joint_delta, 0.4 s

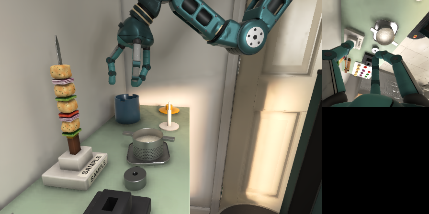R joints -22 26 98 -9 -83 -152, 543 193 221, 2 19 -98, -100 7 0, 39, tips 0 -65 152, 8 4 153, -8 4 153. Torso joints 810. Camera 381 635 294, 18 -93 -30, -98 -19 0

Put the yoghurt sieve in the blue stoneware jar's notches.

R500498500500501501499t500499500i499500500m501500500 T456
